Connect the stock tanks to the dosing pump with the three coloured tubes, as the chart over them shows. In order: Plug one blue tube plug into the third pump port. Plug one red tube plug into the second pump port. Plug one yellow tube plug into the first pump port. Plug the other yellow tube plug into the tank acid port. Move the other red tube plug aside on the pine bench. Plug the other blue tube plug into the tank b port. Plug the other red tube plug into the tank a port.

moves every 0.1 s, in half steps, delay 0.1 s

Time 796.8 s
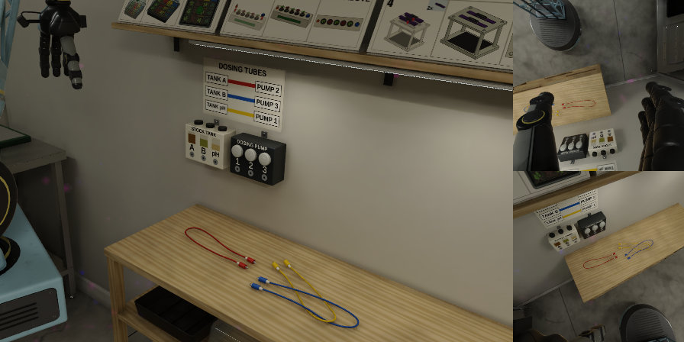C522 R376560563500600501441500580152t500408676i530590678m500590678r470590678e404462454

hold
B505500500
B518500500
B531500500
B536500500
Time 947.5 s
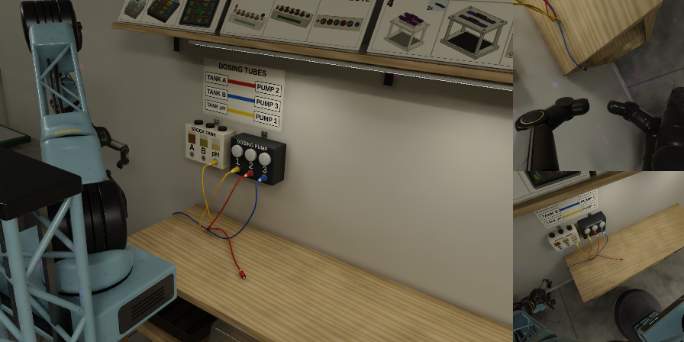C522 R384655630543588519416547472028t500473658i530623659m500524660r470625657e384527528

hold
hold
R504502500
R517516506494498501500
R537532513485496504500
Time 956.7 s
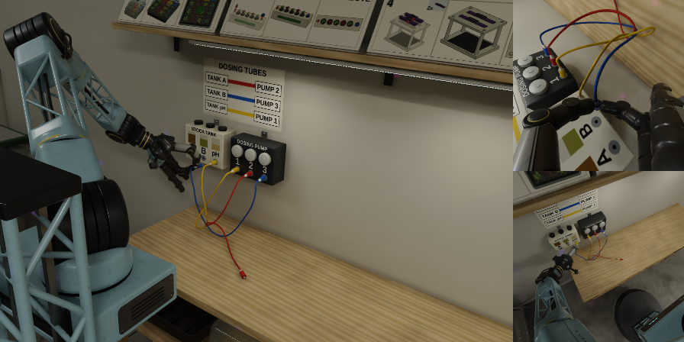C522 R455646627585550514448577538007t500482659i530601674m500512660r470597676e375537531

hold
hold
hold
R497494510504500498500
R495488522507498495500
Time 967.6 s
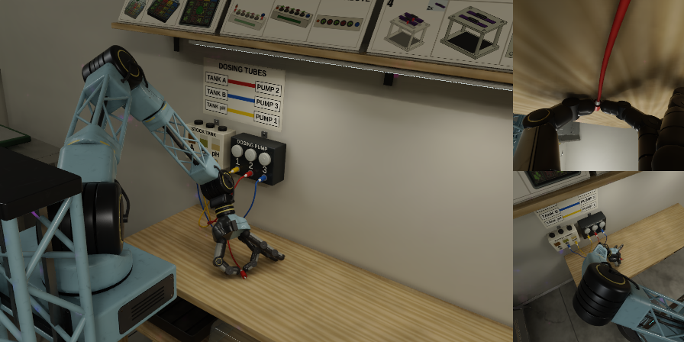C522 R500700549533579448591487539007t500482658i530623658m500513660r470621661e410557553

Rt500514491i500491507m500477484r500494505
Ri500491507r500493506
Rt500516490i500492506m500476484r500492506
R500502500i500492506r500493505
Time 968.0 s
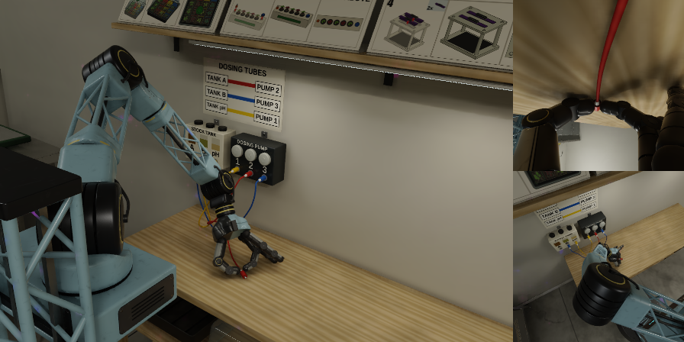C522 R500700549533579448591487539007t500482658i530617663m500512660r470613667e410557553

Ri500492506r500495504
Rr500495503
Ri500492506r500498502
hold
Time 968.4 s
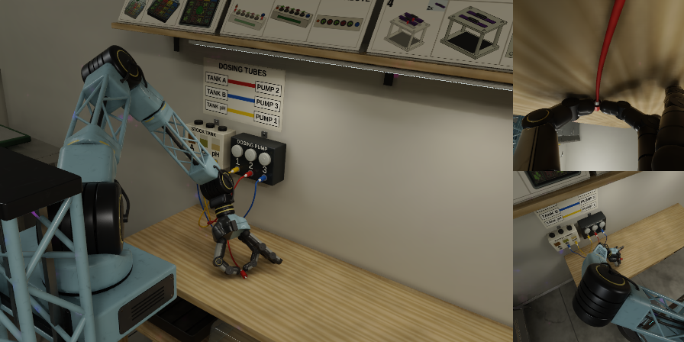C522 R500700549534579448591486539007t500482659i530615665m500512660r470605672e409557553

hold
Rm500476485r500500499
Rr500497501
Rr500496502
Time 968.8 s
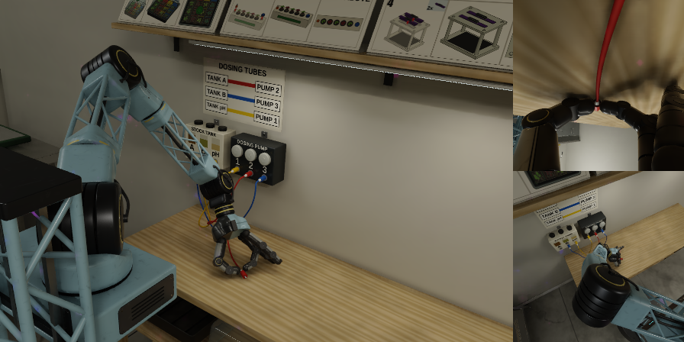C522 R500700549534579449591486539007t500482659i530614666m500512660r470605671e409557553

R500504498r500493504
hold
hold
R498498498
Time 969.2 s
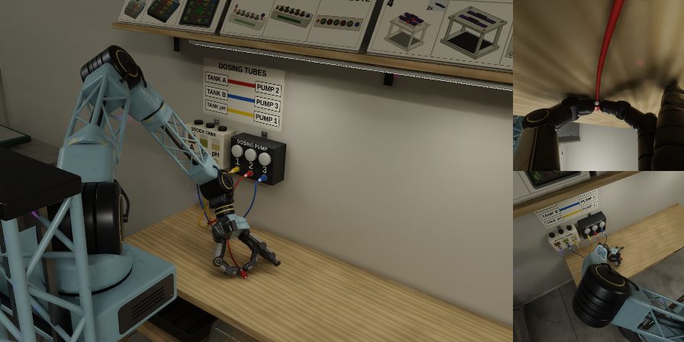C522 R500700549534579449591486539007t500482659i530614666m500512660r470599675e409557553

R497478496
R493454489498500504500
R483432474
R476418465
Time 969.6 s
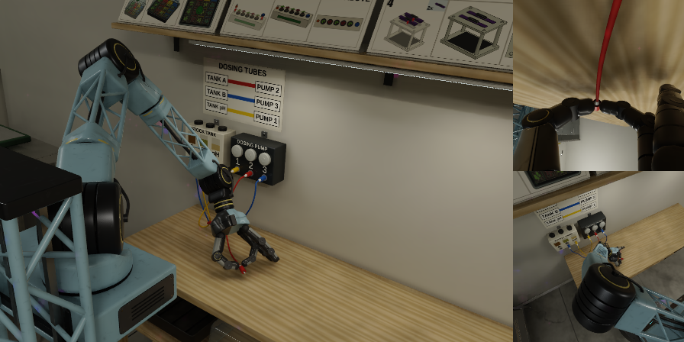C522 R498691547533579448591487539007t500482659i530609670m500512660r470599675e407548549

R481398475
R491382489
R492372497498498502500
R482374502498490504500
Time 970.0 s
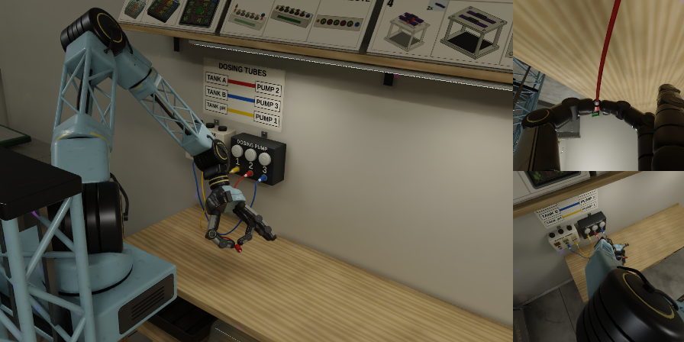C522 R495666543533579449591488540007t500482659i530608670m500512660r470599675e403529536

R457390507497476508500
R435414508494462513500
R422442513492452515500e462434419
R417466518492448515500e464448429
